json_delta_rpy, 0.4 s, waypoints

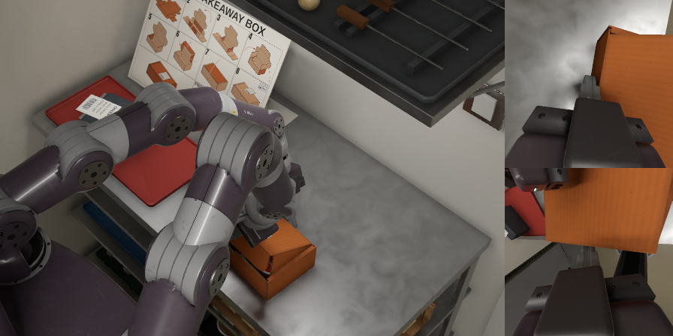R 426 27 131, -1 47 -88, -7 -88 -47, 0. L 564 6 48, -13 -46 -88, -99 8 11, 0. Base. Camera -165 -621 1311, 46 47 -75, 71 -71 0

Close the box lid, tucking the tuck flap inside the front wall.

{"right": {"position": {"x": 8.0, "y": -0.8, "z": 5.4}, "rotation": {"roll": 0.0, "pitch": 0.5, "yaw": -0.5}, "grip": 0.05}, "left": {"position": {"x": -3.3, "y": 0.0, "z": -0.3}, "rotation": {"roll": 0.1, "pitch": 0.6, "yaw": 0.0}, "grip": 0.05}, "base": {"forward": 0.1, "left": 0.0, "turn_left": 0.0}}
